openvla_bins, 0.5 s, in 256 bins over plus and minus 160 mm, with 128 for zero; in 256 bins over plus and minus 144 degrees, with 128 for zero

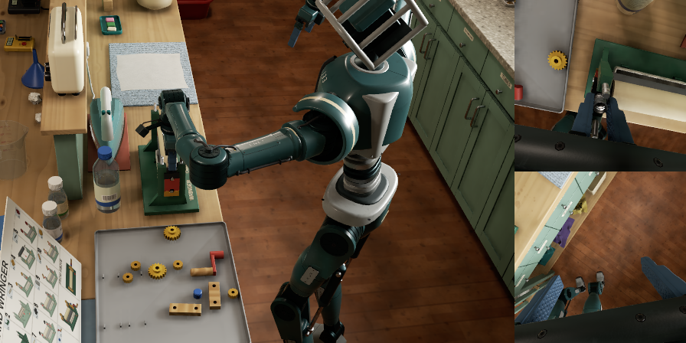R 139 -436 2203, -32 63 71, 50 -52 69, 110. L -238 -23 1915, -9 76 65, -18 -65 74, 18. Base. Camera 2286, 9 -75 -65

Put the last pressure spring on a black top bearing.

128 128 128 128 128 128 255 127 132 132 128 128 128 20 128 128 128
